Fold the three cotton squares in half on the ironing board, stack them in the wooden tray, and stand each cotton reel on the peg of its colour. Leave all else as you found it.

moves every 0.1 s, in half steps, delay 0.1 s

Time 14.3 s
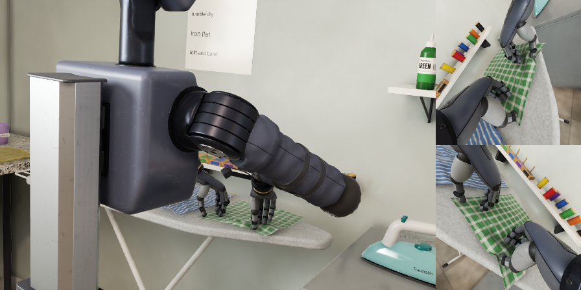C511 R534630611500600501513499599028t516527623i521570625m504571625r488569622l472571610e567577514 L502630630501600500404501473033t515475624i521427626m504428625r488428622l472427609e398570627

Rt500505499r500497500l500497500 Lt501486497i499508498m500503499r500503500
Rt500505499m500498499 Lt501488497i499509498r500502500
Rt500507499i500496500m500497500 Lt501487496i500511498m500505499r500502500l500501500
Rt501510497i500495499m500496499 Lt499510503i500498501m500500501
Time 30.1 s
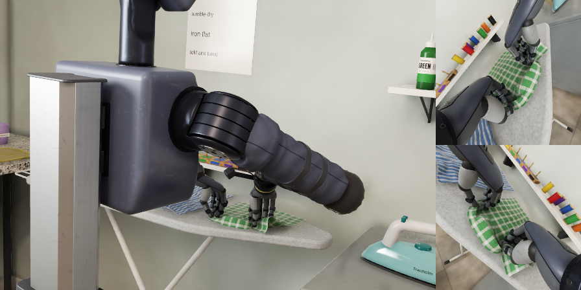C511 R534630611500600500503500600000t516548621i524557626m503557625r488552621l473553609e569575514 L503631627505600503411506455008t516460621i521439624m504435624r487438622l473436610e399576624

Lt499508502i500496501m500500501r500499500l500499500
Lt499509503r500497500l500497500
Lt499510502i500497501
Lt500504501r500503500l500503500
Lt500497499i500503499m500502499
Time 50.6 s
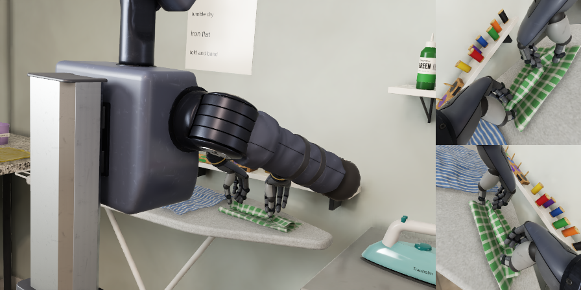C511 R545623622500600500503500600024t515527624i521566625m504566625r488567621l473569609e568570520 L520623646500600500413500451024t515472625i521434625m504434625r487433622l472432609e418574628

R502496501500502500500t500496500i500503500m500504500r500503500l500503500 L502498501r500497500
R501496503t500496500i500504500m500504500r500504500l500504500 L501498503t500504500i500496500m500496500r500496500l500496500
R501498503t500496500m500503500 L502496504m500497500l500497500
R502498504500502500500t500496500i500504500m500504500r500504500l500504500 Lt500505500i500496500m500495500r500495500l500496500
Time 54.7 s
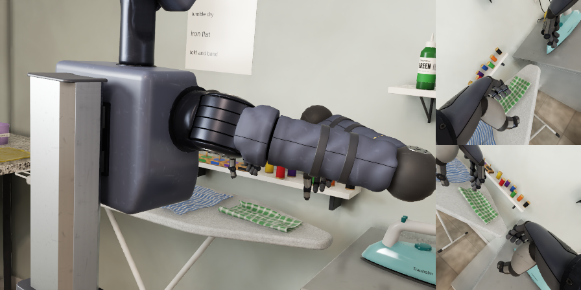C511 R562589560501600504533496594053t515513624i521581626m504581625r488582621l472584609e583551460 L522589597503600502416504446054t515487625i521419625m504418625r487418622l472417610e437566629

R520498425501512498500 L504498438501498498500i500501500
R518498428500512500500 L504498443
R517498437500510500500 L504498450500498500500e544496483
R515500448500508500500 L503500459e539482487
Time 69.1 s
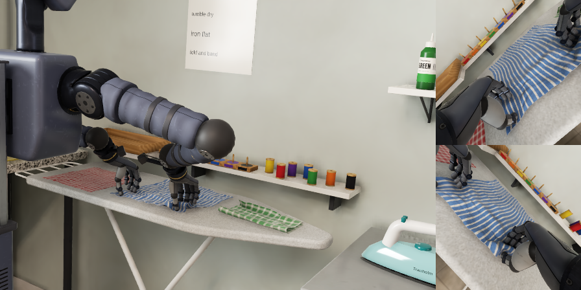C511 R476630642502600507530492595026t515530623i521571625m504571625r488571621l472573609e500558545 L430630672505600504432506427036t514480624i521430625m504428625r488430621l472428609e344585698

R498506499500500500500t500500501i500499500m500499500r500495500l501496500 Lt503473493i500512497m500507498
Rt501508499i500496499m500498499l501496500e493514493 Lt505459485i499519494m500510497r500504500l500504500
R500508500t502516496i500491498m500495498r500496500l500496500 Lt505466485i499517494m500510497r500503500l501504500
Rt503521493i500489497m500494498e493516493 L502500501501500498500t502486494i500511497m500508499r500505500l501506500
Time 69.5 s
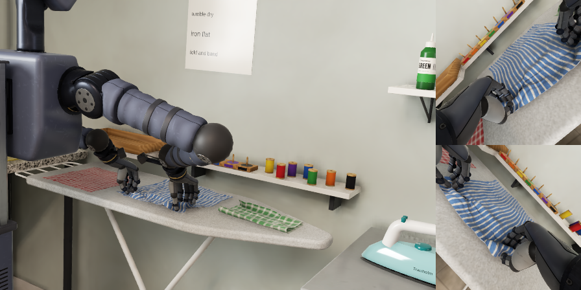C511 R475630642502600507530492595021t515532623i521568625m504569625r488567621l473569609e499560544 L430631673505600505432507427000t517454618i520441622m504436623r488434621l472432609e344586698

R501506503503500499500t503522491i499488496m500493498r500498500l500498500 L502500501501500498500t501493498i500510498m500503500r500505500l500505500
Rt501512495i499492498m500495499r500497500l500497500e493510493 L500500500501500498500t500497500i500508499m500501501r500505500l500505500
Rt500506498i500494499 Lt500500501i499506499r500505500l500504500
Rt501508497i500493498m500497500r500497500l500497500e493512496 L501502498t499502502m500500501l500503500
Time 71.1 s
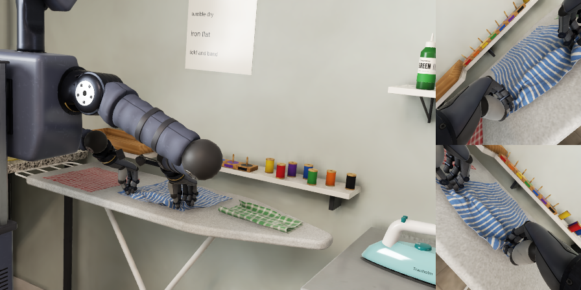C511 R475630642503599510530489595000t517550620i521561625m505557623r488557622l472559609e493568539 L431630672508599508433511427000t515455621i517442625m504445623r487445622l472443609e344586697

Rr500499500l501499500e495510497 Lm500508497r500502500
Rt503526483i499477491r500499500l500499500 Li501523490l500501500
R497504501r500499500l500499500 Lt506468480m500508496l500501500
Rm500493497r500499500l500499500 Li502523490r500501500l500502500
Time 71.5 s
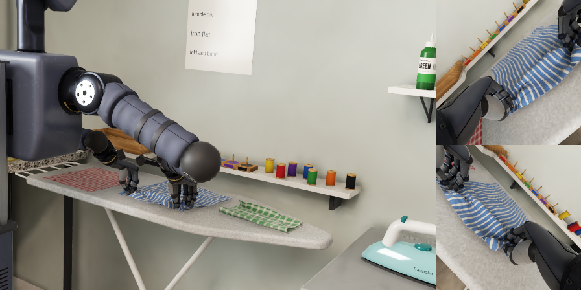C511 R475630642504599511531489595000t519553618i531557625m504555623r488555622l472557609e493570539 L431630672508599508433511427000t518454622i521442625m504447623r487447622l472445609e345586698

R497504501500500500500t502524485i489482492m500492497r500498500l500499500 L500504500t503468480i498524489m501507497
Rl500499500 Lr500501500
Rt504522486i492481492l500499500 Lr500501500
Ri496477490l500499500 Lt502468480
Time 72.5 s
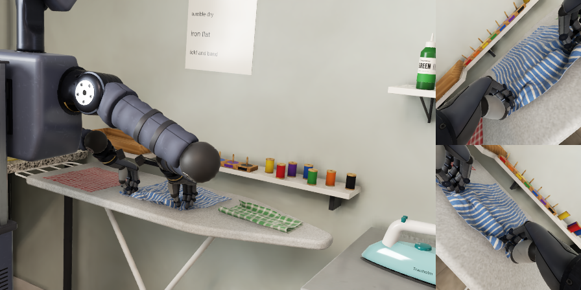C511 R475630642504599511531488594000t516556618i528558625m504558625r488552622l472555609e492570539 L431630672508599508433511427000t519453622i524442626m505450622r487449622l472447609e344586698

R500490500 L500490500
R500484500 L500484500m500504498
R500482500 L500482500l500501500
R500482500 L500480500
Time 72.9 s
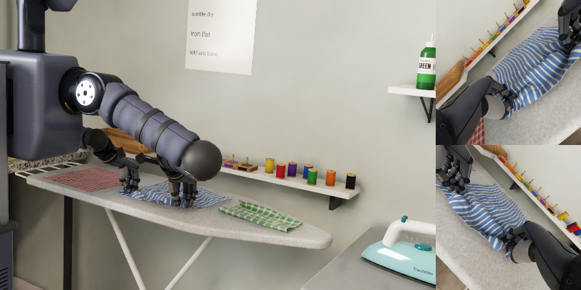C511 R475629642503599511531489595000t516556618i528558625m504558625r488552622l472555609e493569539 L431629672507599508433511427000t519453622i524441626m505451622r487449622l472447609e345585698

R500482500 L500482500
R500482500 L500484500
R500484500 L500486500
R500488500 L500488500
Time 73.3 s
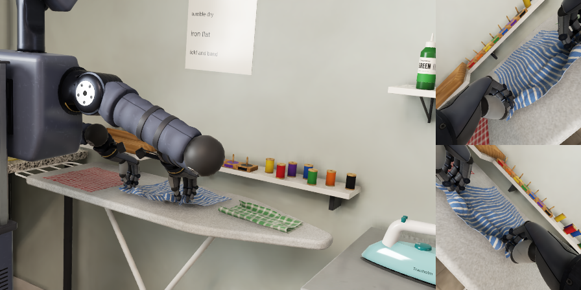C511 R475624642504599511531489595000t516556618i528558625m504558625r488552622l472555609e495565539 L431624672507599508433511427000t519453622i524441626m504451622r487449622l472448609e345584699

R500494500 L500492500
R500498500
hold
hold
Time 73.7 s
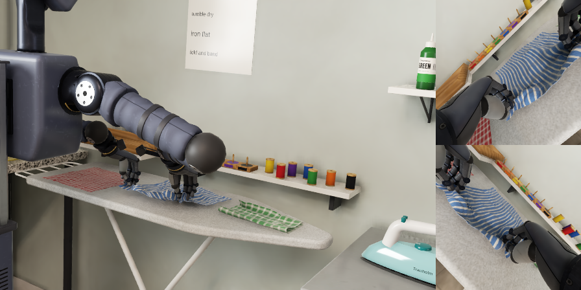C511 R475623642504599511531489595000t516556618i528558625m504558625r488552622l472555609e495565539 L431623672507599508433511427000t519453622i524441626m504451622r487449622l472448609e346584699

R500492500 L500494500
R500486500 L500486500e504488505
R500482500 L500482500
R500480500 L500480500
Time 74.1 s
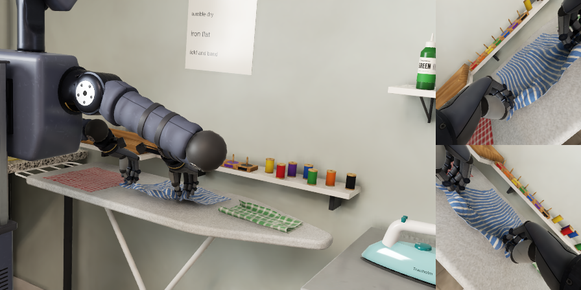C511 R475621642503599511531489595000t516556618i528558625m504558625r488552622l472555609e495563539 L431621672507599508433511427000t519453622i524441626m504451622r487449622l472448609e346582699

R502478501 L500478500
R501476503 L502476501
R501476503 L503474502
R503474502 L503474502
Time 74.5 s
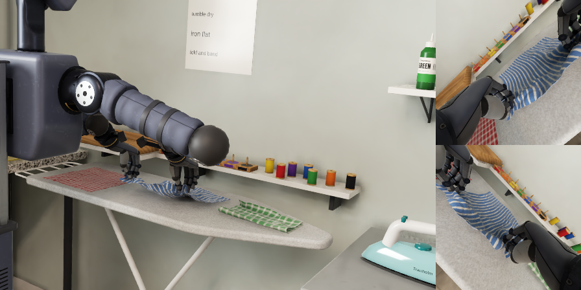C511 R475616643503599511531489595000t516556618i528558625m504558625r488552622l472555609e497560540 L432616672508599508433511427000t519453622i524441626m504451622r487449622l472448609e347581700

R505472503 L503474502
R504472505 L502472504
R505472508 L504472505
R506470509497500501500 L506468509499500502500e511478509
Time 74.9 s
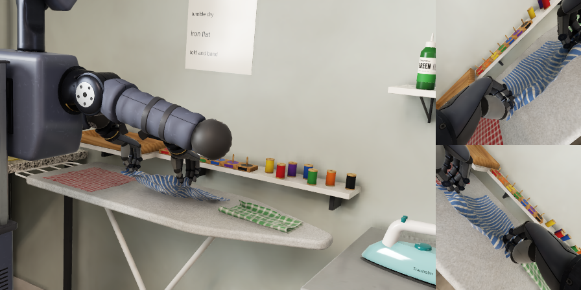C511 R476610643504599511531489595000t516556618i528558625m504558625r488552622l472555609e498557540 L432610673507599508433511427000t519453622i524441626m504451622r487449622l472448609e349578701

R508466510496500502500 L508466513498500503500
R510466514496500502500 L512466515495500504500
R511470517494500501500 L514470519495500504500
R512474518494500501500 L515474521496500502500
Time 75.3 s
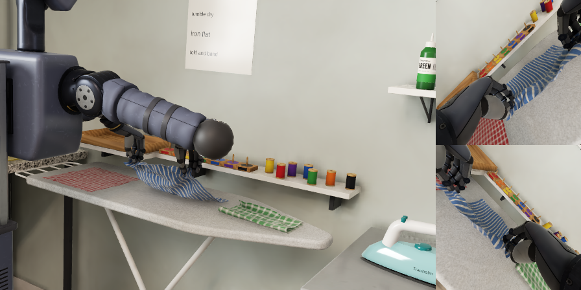C511 R478603646502600508531492595000t516556618i528558625m504558625r488552622l472555609e499557543 L435603676505600506432508427000t519453622i524441626m504451622r487449622l472448609e351574702

R514482519496500502500 L516480523496500502500
R513488520497500501500 L515488524
R515496521 L517496525
R517500525 L519500526
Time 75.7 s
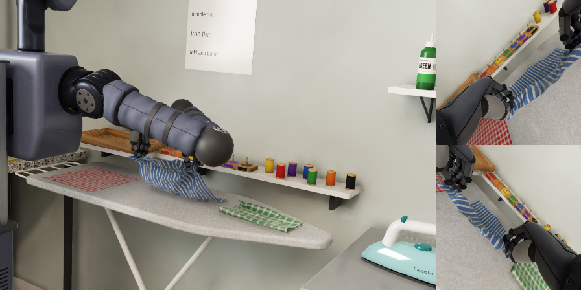C511 R481599650502600505531495595000t516556618i528558625m504558625r488552622l472555609e500562548 L438599681503600504432505427000t519453622i524441626m504451622r487449622l472448609e353571703

R519502526 L522502529
R519502526 L522504529
R518504524 L520504528e502490504
R516506523 L517504525
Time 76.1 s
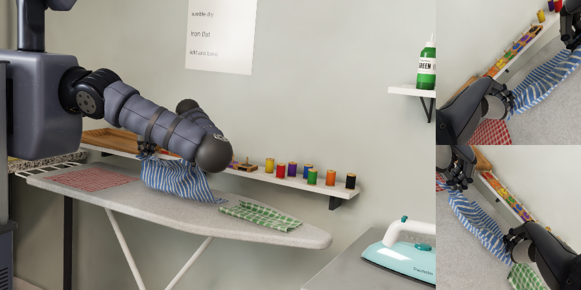C511 R485600656502600505531495595000t516556618i528558625m504558625r488552622l472555609e500567553 L443600687503600504432505427000t519453622i524441626m504451622r487449622l472448609e353570704

R514506519 L514506523
R510508514500500500500 L512508518
R508512513 L510514514500500500500
R507518512497500501500 L508518513499500502500
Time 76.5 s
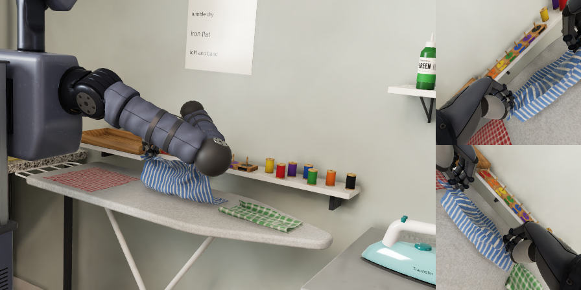C511 R488602660502600505531495595000t516556618i528558625m504558625r488552622l472555609e499571557 L446602692503600504432505427000t519453622i524441626m504451622r487449622l472448609e354569704

R505522510 L508522513498500503500
R506522509497500501500 L507522512
R506522506496500502500 L506522509497500501500
R504522505 L505522508496500502500r500501500
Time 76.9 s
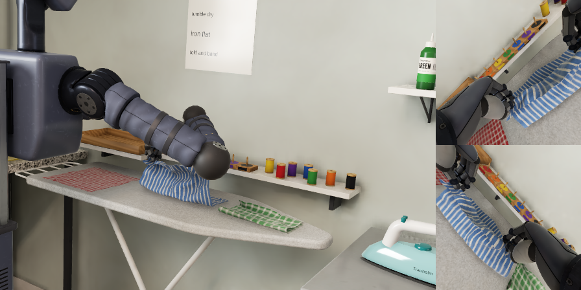C511 R490606662501600502530497595000t516556618i528558625m504558625r488552622l472555609e499573559 L448606694502600502432503427000t519453622i524441626m504451622r487449622l472448609e355570703

R502520504497500501500 L503520507
R502516504 L502516504499500502500
R501508503 L501510503i495525489
hold
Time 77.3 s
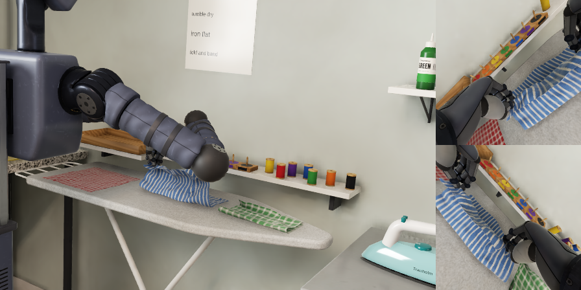C511 R490610663500600501531499595000t516556618i528558625m504558625r488552622l472555609e498575561 L449610695500600500432500427000t519453622i524441626m504451622r487450622l472448609e355572702

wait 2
Lm500504498
hold
R500502500 L500500500
R500504500 L502504501
R501508498 L504508501t503468479
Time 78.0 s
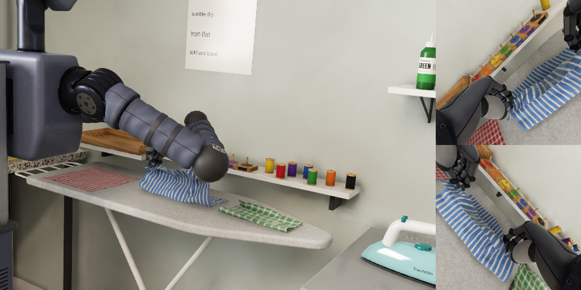C511 R490611663500600501531499595000t516556618i528558625m504558625r488552622l472555609e498575561 L449610695500600500432500427000t519453622i523441626m504452621r487450622l472448609e355572702

R503510499 L504510501
R504512498 L506512502
R504514498 L506514502
R504516498 L506516502
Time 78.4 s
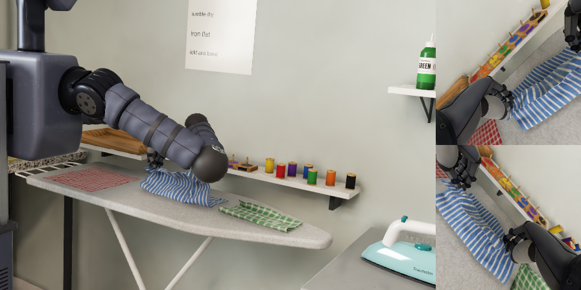C511 R491613662500600501531499595000t516556618i528558625m504558625r488552622l472555609e498576560 L450613696500600500432500427000t519453622i523441626m504452621r487450622l472448609e355573701

R503516499e496508499 L508516503
R504516498e494510498 L508518503
R506518499 L508518503
R506518499 L508518503
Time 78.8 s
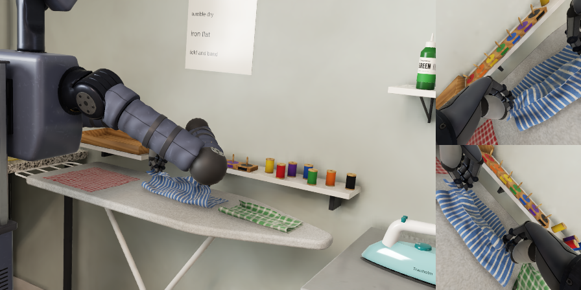C511 R492616662500600501531499595000t516556618i528558625m504558625r488552622l472555609e497577559 L451616696500600500432500427000t519453622i523441626m504452621r487450622l472448609e356575700

R504518498 L507516500
R502516497 L507516500
R503514499 L506514502e506498499
R503512499 L506512502
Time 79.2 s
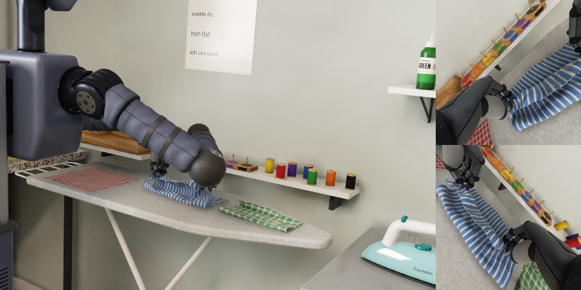C511 R493620662500600501531499595000t516556618i528558625m504558625r488552622l472555609e496578558 L453620697500600500432500427000t519453622i523441626m504452621r487450622l472448609e357576699

R503512499 L505510503
R503510499 L503510502
hold
hold
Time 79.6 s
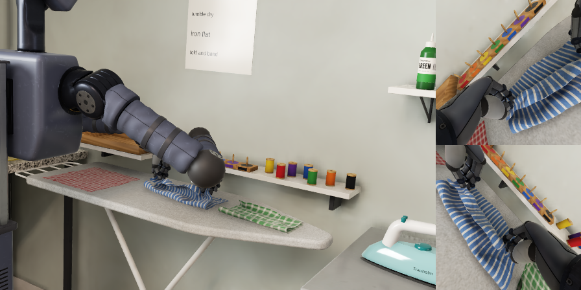C511 R493623662500600501531499595000t516556618i528558625m504558625r488552622l472555609e496578558 L454623697500600500432500427000t519453622i523441626m504452621r487450622l472448609e358576699

hold
L500500500
hold
L498494496
L496488495
L494484494
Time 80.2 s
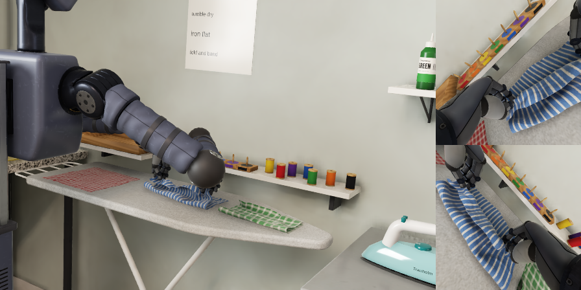C511 R493623662500600501531499595000t516556618i528558625m504558625r488552622l472555609e496578558 L454622696500600500432500427000t519453622i523441626m504452621r487450622l472448609e358576699

L492484490
L492486490
L493488488
L492492487
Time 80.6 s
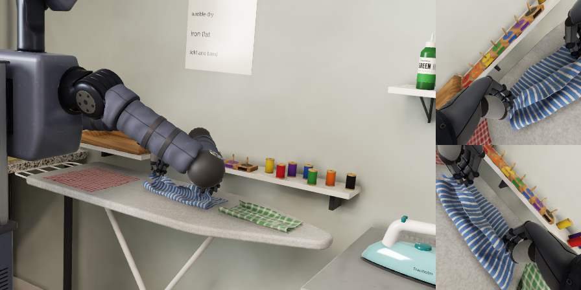C511 R493623662500600501531499595000t516556618i528558625m504558625r488552622l472555609e496578558 L452619694500600500432501427000t519453622i523441626m504452621r487450622l472448609e358575699

L492494487
L490498489499500502500
L490502489
L492506487
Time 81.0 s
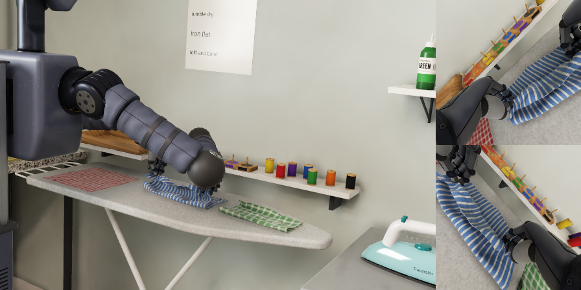C511 R493623662500600501531499595000t516556618i528558625m504558625r488552622l472555609e496578558 L451618692500600500432500427000t519453622i523441626m504452621r487450622l472448609e357576700

L493510488
L494510491
L493508493
L496506495
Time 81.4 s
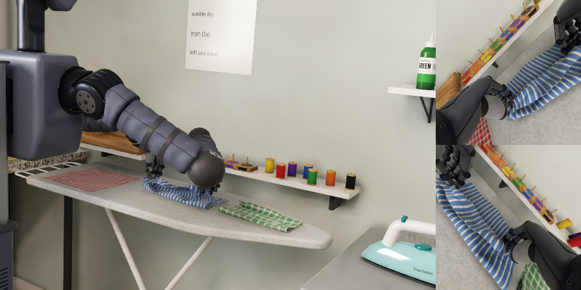C511 R493623662500600501531499595000t516556618i528558625m504558625r488552622l472555609e496578558 L449620690500600500432500427000t519453622i523441626m504452621r487450622l472448609e356577699

hold
L500500500
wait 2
R498498499 L498492499
R498496499 L497486498
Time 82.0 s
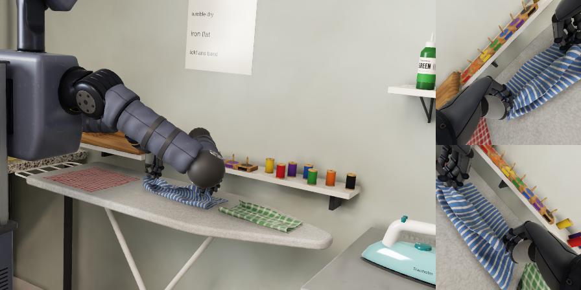C511 R493623662500600501531499595000t516556618i528558625m504558625r488552622l472555609e496578558 L449620689500600500432500427000t519453622i523441626m504452621r487450622l472448609e356578699

R498494496497500501500 L498482496
R498492496 L497478493
R498492496500500500500 L495476492
R498492496 L495478492e500486507
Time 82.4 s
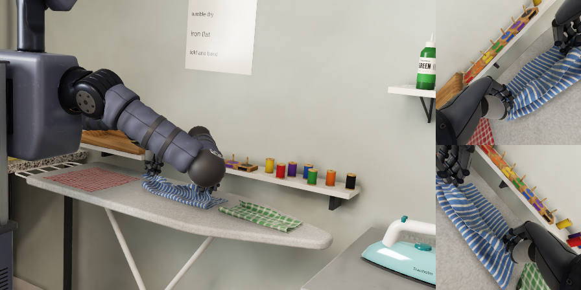C511 R493622661500600500530500595000t516556618i528558625m504558625r488552622l472555609e496578558 L448617688500600500432500427000t519453622i523441626m504452621r487450622l472448609e356576699

R496494495 L495480490
R497494493 L493480488
R497492493 L492484487
R494492494 L492488487
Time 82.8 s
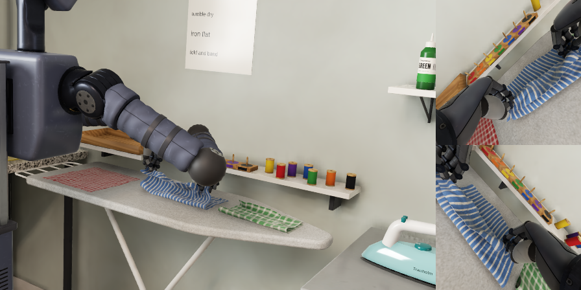C511 R492620660500600500531500595000t516556618i528558625m504558625r488552622l472555609e496577557 L447612686500600500432500427000t519453622i523441626m504452621r487450622l472448609e356574700

R494492494 L490494486
R495492492 L491498485
R495494492 L489500483
R495494492 L489500483
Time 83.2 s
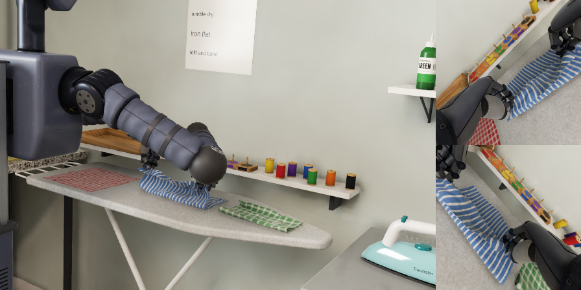C511 R491618658500600500531500595000t516556618i528558625m504558625r488552622l472555609e497575555 L445610683500600500432500427000t519453622i523441626m504452621r487450622l472448609e356575700

R494494494 L489500483
R494496494 L489502483
R496496495 L490502486
R496496495 L492502490
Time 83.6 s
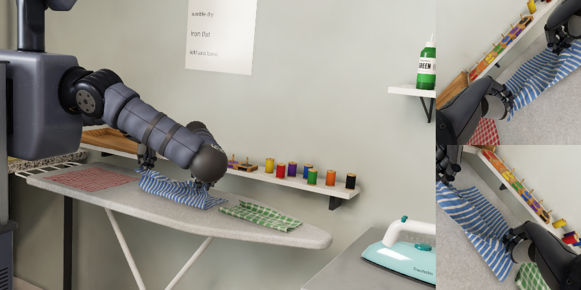C511 R490618657500600500531500595000t516556618i528558625m504558625r488552622l472555609e497574554 L443611680500600500432500427000t519453622i523441626m504452621r487450622l472448609e356576700

R498498496
L499500497
hold
hold
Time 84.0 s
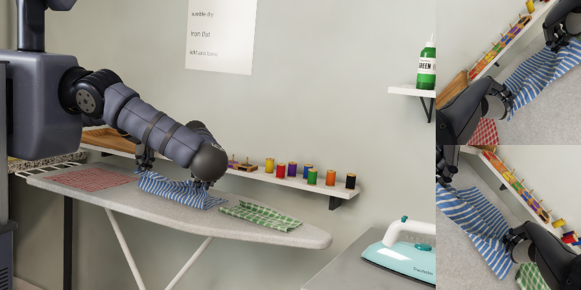C511 R490617656500600500531500595000t516556618i528558625m504558625r488552622l472555609e497573554 L442611678500600500432500427000t519453622i523441626m504452621r487450622l472448609e355576700

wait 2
R501500503 L503500507
R502502504 L507500512
R504502505 L511500517
R506502506 L511500519
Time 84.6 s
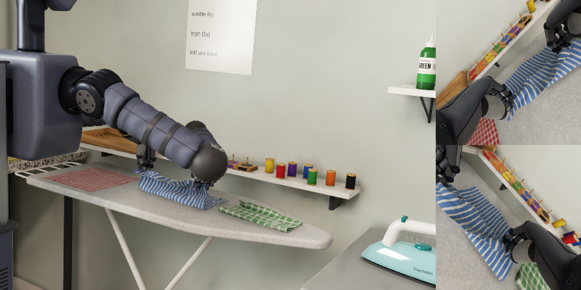C511 R490617657500600500531500595000t516556618i528558625m504558625r488552622l472555609e497574554 L443611680500600500432500427000t519453622i523441626m504452621r487450622l472448609e356576700

R505504508 L513498520
R503504507 L513498520
R503504507 L511500519e501490506
R505504508 L511502519
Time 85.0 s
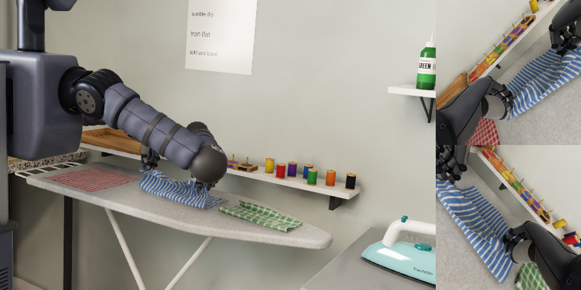C511 R491618658500600500531500595000t516556618i528558625m504558625r488552622l472555609e497575556 L446611685499600500432500427000t519453622i523441626m504452621r487450622l472448609e356574701

R505504508 L512504518497500501500
R505504508497500501500 L511508517496500502500
R503506507494500501500 L510512514494500506500
R503506507494500501500 L510514514493500507500
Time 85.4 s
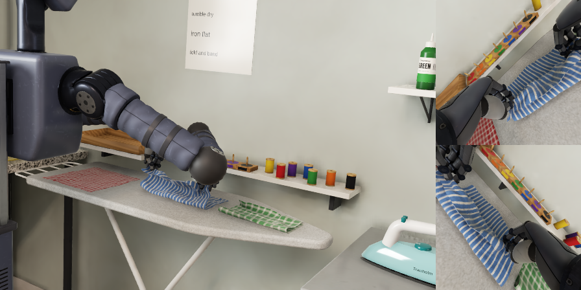C511 R492619660499600499531502595000t516556618i528558625m504558625r488552622l472555609e497576557 L448612688498600498432497427000t519453622i523441626m504452621r487450622l472448609e357574701

R503506507496500502500 L508514513493500507500
R504504505496500502500 L508514510492500505500
R502504504494500501500 L505512508492500505500
R501504503 L504512505494500506500
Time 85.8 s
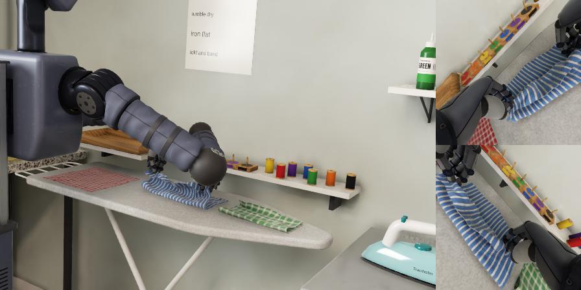C511 R493620661498600495531505595000t516556618i528558625m504558625r488552622l472555609e497577560 L450615690493599492432489427000t519453622i523441626m504452621r487450622l472448609e359574700

hold
L500502500
hold
hold
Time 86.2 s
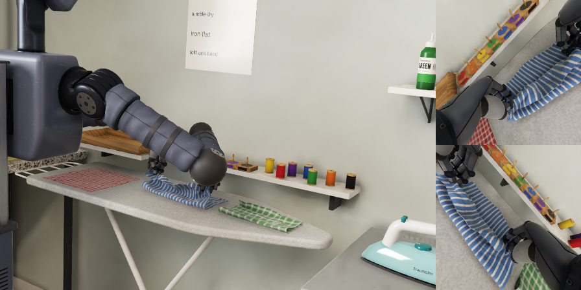C511 R493621661498600494530507595000t516556618i528558625m504558625r488552622l472555609e497578561 L451617691491599490433486427000t519453622i523441626m504452621r487450622l472448609e360574699

hold
hold
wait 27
L498494496
R498498499 L495490492
